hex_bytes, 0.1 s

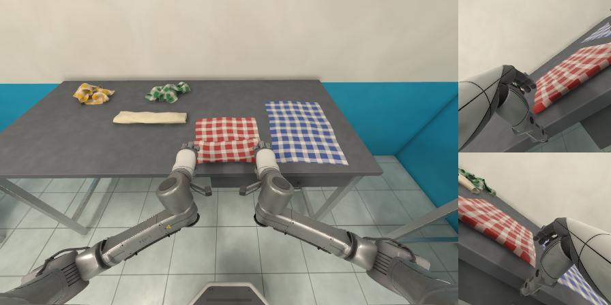R 109 553 444, 0 85 53, 0 -53 85, 95, tips 10 -5 134, 25 107 136, 7 106 135, -12 107 131. L -131 552 441, -1 85 52, 0 52 -85, 91, tips 10 3 134, 25 -104 135, 7 -105 135, -12 -105 132. Base. Head 0 48. Camera 1387, 0 74 67, 100 0 0

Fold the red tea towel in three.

8007B98487D080E7E711B80080080080080080080080080080080080080583D84584A80A8161BA800800800800800800800800800800800800800800800800800
